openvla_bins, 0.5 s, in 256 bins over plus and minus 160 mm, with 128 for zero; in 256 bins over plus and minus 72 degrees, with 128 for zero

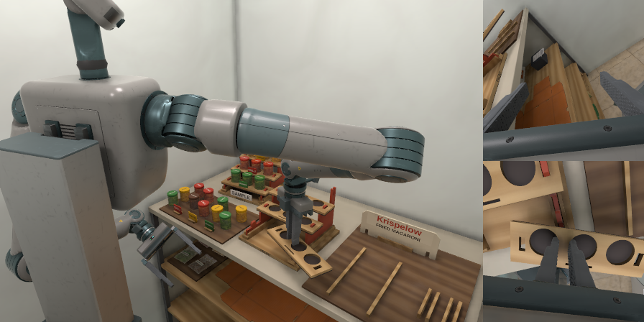R 167 253 1048, 3 92 39, 43 34 -84, 17. L -197 367 1115, 78 57 -27, -63 70 -34, 128. Base. Camera 1629, -2 -92 -38

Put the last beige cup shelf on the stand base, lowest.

90 101 202 127 102 118 15 128 128 128 128 128 128 255 128 128 128
